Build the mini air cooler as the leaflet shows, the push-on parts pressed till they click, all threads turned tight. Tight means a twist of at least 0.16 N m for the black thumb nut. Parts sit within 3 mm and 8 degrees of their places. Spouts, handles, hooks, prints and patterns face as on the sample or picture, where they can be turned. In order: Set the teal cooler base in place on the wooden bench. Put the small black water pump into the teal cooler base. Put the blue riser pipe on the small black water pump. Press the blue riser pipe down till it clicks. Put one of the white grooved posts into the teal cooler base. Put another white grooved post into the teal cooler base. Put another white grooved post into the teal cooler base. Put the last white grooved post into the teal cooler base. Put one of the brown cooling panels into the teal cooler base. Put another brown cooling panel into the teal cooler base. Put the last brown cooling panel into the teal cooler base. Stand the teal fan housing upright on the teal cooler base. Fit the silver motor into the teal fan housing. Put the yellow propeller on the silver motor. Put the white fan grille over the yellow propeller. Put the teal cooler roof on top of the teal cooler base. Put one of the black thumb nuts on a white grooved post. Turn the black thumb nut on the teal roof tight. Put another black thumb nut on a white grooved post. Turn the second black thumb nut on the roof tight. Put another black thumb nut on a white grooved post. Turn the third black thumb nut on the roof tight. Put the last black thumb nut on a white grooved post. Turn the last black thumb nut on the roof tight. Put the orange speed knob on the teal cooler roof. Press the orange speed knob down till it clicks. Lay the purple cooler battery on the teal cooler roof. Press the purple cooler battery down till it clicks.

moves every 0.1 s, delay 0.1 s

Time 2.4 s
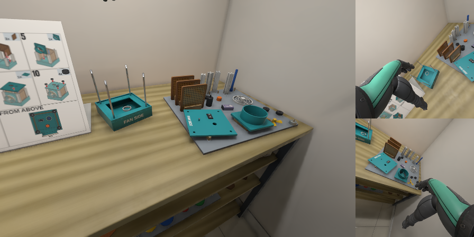C535 R597512296500600500486500599096t515488623i521606624m504606625r487607622l472604602e632531232 L469490329499600500515500401096t515512623i521394624m504394625r487393622l472396602e421488255 E491514

hold
E510503
E534509
E568518
E601526
E624532
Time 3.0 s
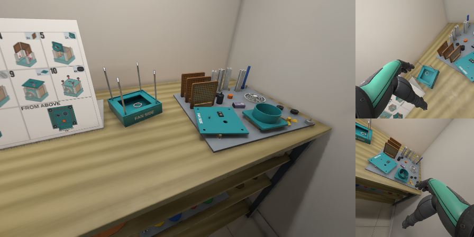C537 R604511287500600500495500600096t515488623i521606624m504606625r487607622l472604602e632530220 L479490332499600500506500400096t515512623i521394624m504394625r487393622l472396602e425488263 E497516

E629533
E616530
E586522
hold
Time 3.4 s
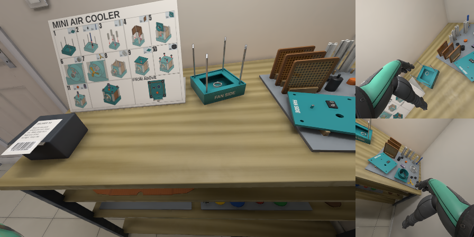C541 R620510236500600500541500591096t515488623i521606624m504606625r487607622l472604602e615529164 L530488332499600500460500408096t515512623i521394624m504394625r487393622l472396602e450486295 E525523

hold
hold
hold
hold
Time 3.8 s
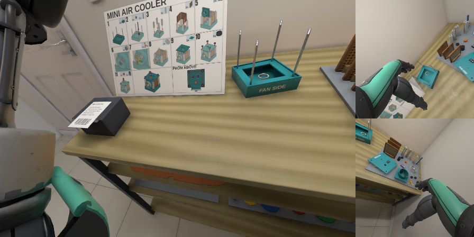C542 R620510216500600500555500583096t515488623i521606624m504606625r487607622l472604602e603529146 L547488326499600500445500416096t515512623i521394624m504394625r487393622l472396602e462486304 E535526

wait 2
R500498499 L499498499
R499494499e500496500 L499493498e503500502
R498488498e499490499 L499487498e505497502
R498481498501500499500e498482496 L499481498501500499500e505491501
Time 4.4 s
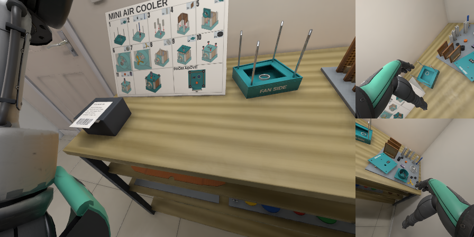C542 R620510216500600500556500583096t515488623i521606624m504606625r487607622l472604602e603530147 L547488326500600500445500416096t515512623i521394624m504394625r487393622l472396602e463488304 E536526

R499478498e497478495 L498477497e505487499
R499474498e498474497 L498473498e506483496
R499473499e498473498 L499473499e507482495
R499476500e497474496 L500477500e505482495
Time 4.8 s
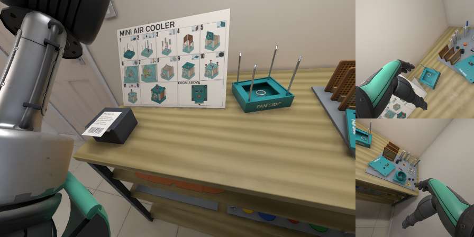C539 R623511219501600501556499583096t515488623i521606624m504606625r487607622l472604602e605532150 L550488330500600501445501417096t515512623i521394624m504394625r487393622l472396602e469493309 E536526

R500478500e496474494 L500478500e503481495
R500479500e496475494 L500479500e502481495
R500479500e496475494 L500479500e502481495
R500478500e496475494 L500480500e501481494
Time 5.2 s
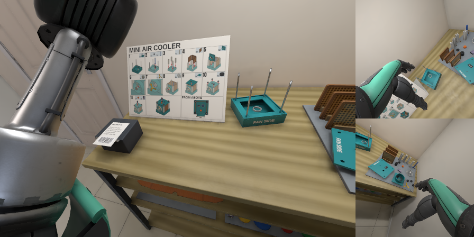C537 R626513223501600500557499582096t515488623i521606624m504606625r487607622l472604602e606533152 L554491334500600501444501417096t515512623i521394624m504394625r487393622l472396602e474497311 E536526

R500479500e496475494 L500480500e501481494
R500480500e496476494 L500480500e501481494
R500481500e496476494 L500481501e501482495
R500479501e496475495 L500479501e502481494
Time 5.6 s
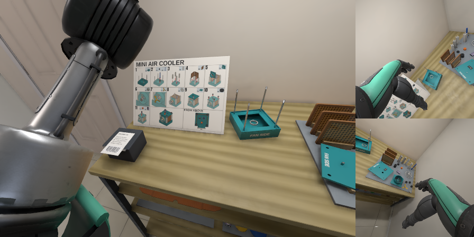C535 R629516227500600500557500582096t515488623i521606624m504606625r487607622l472604602e607534154 L558494338500600501443501418096t515512623i521394624m504394625r487393622l472396602e478501313 E536526

R500479501e496475495 L500479501e502481494
R500478500e496474495 L500478500e502480493
R500478500e496474495 L501479500e502480493
R500476500e497473496 L501477500e503479493
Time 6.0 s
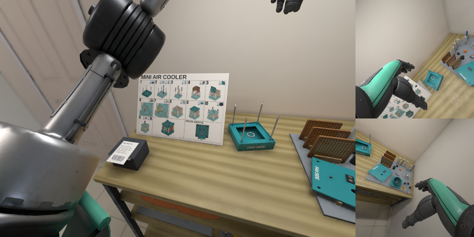C533 R632518231501600500558500582096t515488623i521606624m504606625r487607622l472604602e609534156 L561496342500600501443501418096t515512623i521394624m504394625r487393622l472396602e482504315 E536526

R500478501e497473496 L500479501e503480493
R500479501e496473496 L500479501e503480494
R501477501e496472496 L501478501e504480493
R501476501500500500500e496471496 L501477501500500500500e505479492
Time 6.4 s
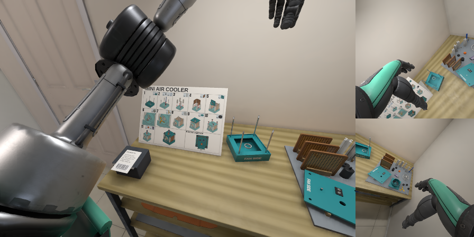C531 R634520234500600500558500582096t515488623i521606624m504606625r487607622l472604602e610533157 L564498346500600501443501418096t515512623i521394624m504394625r487393622l472396602e486505316 E536526

R500478500e496471495 L501479501e505480493
R500482500e495474494 L500483501e503483496
R501486501500500500500e496479495 L500487501e503488498
R501493501e498487497 L501493501e505496499
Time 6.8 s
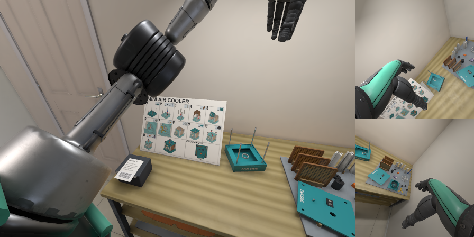C529 R637523238500600500558500582096t515488623i521606624m504606625r487607622l472604602e610534159 L567501350500600501443501418096t515512623i521394624m504394625r487393622l472396602e490509317 E536526

L501498501e505500500
L501500501e503501500
hold
R499498500 L499498500500500500500
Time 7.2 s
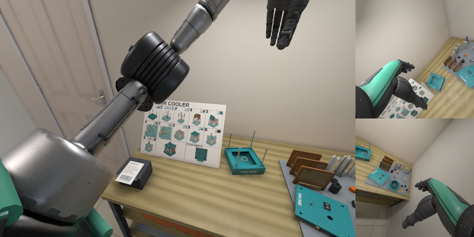C529 R638525239500600500558500582096t515488623i521606624m504606625r487607622l472604602e610533158 L568503351500600501443500418096t515512623i521394624m504394625r487393622l472396602e492511317 E536526

hold
hold
R500499500
R501501500500500501500
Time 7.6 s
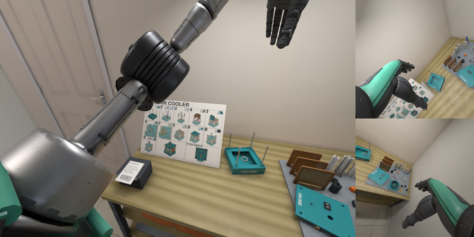C529 R638524239500600500558500582096t515488623i521606624m504606625r487607622l472604602e610533158 L568502351500600501443500418096t515512623i521394624m504394625r487393622l472396602e492511317 E536526

R503504499501500502500
R505508498501500503500
R506511499502500503500
R507515500502500504500
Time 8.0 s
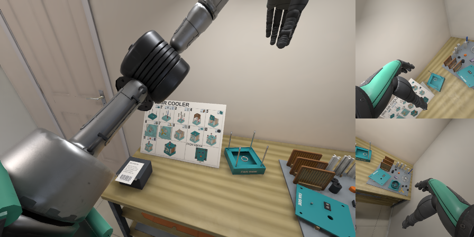C529 R639526238497600501558501582096t515488623i521606624m504606625r487607622l472604602e610534158 L567502351500600501443500418096t515512623i521394624m504394625r487393622l472396602e492511317 E536526

R507518502503499505500
R507521505503498506500e502520502 Le499500500
R505524509504497507500e503523505
R503526515505496507500e504526508
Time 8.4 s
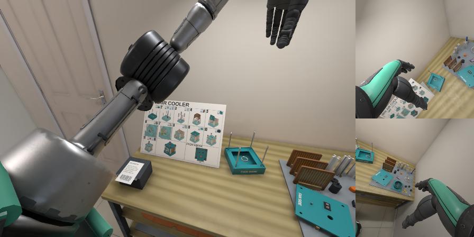C529 R641533239491600504557502582096t515488623i521606624m504606625r487607622l472604602e610540158 L567502351500600501443500418096t515512623i521394624m504394625r487393622l472396602e492511317 E536526

R500530521505494508500e505528513
R496527526504493507500e506524516
R491526532504491507500e507523521
R485526538504489506500e507522523
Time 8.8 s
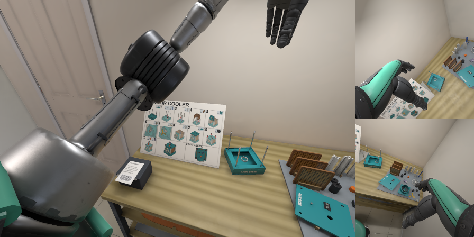C529 R640545249479597509549502587096t515488623i521606624m504606625r487607622l472604602e612550162 L567502351500600501443501418096t515512623i521394624m504394625r487393622l472396602e492511317 E536526

R480522544505487505500e507520527
R475519548504486504500
R470515549503485503500
R465511549503485501500e508508536
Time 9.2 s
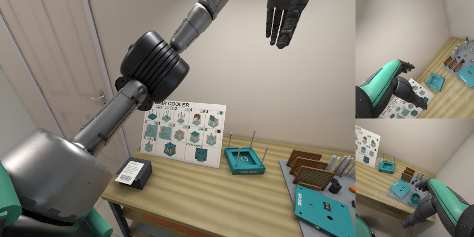C529 R631554267471595510532500595096t515488623i521606624m504606625r487607622l472604602e615558173 L568503351500600501443501418096t515512623i521394624m504394625r487393622l472396602e492511317 E536526

R461508549502484500500e507502535
R459506546502484498500e506497534
R459503542501485497500e505495533
R460503536501486496500e504493531
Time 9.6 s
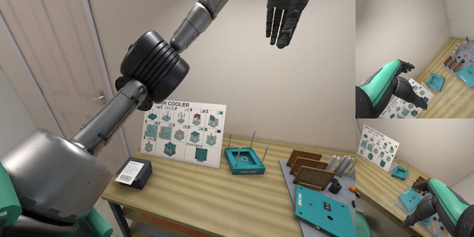C529 R616557285471595505510498599096t515488623i521606624m504606625r487607622l472604602e618559188 L568503351500600501443500418096t515512623i521394624m504394625r487393622l472396602e492511317 E536526

R462502531500487495500e503490528
R465502527500488495500e502488524
R470501522500490495500e501489522
R475501517500492495500e500491518
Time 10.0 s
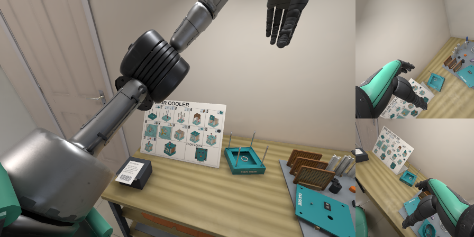C529 R601558297477597499492499600096t515488623i521606624m504606625r487607622l472604602e620555200 L567502351500600501443500418096t515512623i521394624m504394625r487393622l472396602e492511317 E536526

R480501512500494496500e500491513
R486500509500496497500e500493509
R491501505500497498500e500496506
hold
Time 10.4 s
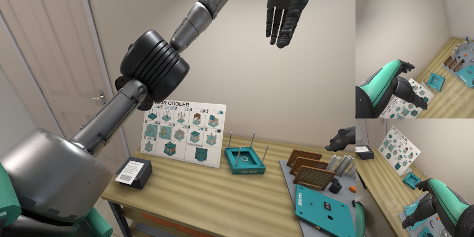C529 R594559302482598497484500599096t515488623i521606624m504606625r487607622l472604602e620551206 L567502351500600501443500418096t515512623i521394624m504394625r487393622l472396602e492511317 E536526

hold
hold
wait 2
B502497503
B508490511
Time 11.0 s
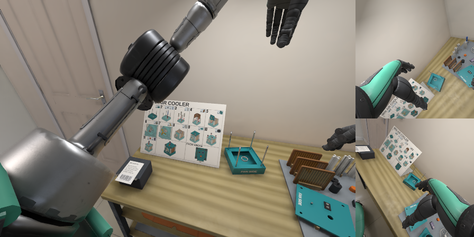C529 R594559302483598497483500599096t515488623i521606624m504606625r487607622l472604602e619551207 L567502351500600501443500418096t515512623i521394624m504394625r487393622l472396602e492511317 E536526

B516480522
B524471532
B531464540
B536458546
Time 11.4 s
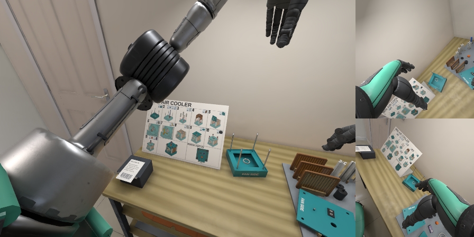C529 R594558302483599497483500599096t515488623i521606624m504606625r487607622l472604602e621551207 L567502351500600501443501418096t515512623i521394624m504394625r487393622l472396602e494511317 E535526

B539455550
B540454551
B539456550
B536459547
